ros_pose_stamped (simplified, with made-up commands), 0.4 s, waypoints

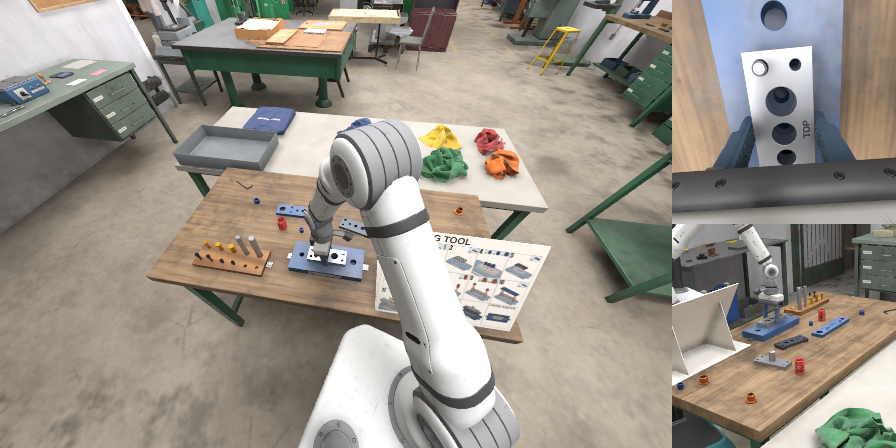R 357 389 50, 2 -9 -100, -96 -27 1, 56. Base. Camera -8 183 766, 56 26 -79, 42 -91 0
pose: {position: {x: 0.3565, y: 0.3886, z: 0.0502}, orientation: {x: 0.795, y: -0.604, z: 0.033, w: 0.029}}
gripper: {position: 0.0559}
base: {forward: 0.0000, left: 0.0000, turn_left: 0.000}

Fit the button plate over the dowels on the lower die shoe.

pose: {position: {x: 0.3562, y: 0.3874, z: 0.0479}, orientation: {x: 0.793, y: -0.607, z: 0.034, w: 0.030}}
gripper: {position: 0.0459}
base: {forward: 0.0003, left: 0.0000, turn_left: 0.000}
